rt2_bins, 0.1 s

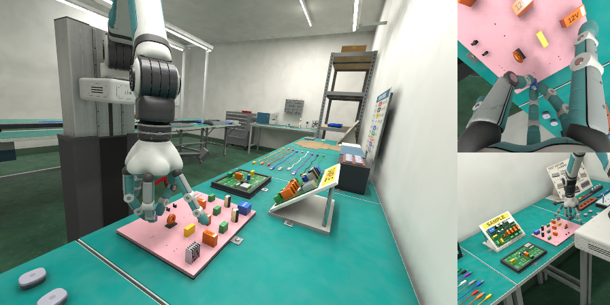R 547 -261 56, 0 0 -100, 2 -100 1, 10, tips 0 -13 146, 100 -32 140, 7 10 146, -7 10 147, -98 -32 140. Base. Camera 850 -523 275, -47 86 -22, 86 50 9

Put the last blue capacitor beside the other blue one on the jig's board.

0 128 139 136 129 128 139 255 128 128 128 128 128 128 128 128 128 128 128 128 128 128 128 128 128 128
